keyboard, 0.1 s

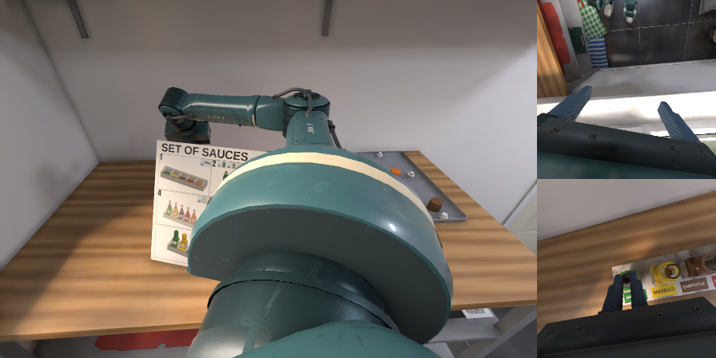R -221 374 662, -5 86 52, 100 2 6, 13. L -463 144 -164, 0 100 1, -25 0 -97, 110. Base. Head -76 36. Camera 1398, 0 59 81, 100 0 0

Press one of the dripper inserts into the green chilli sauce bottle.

R> x5
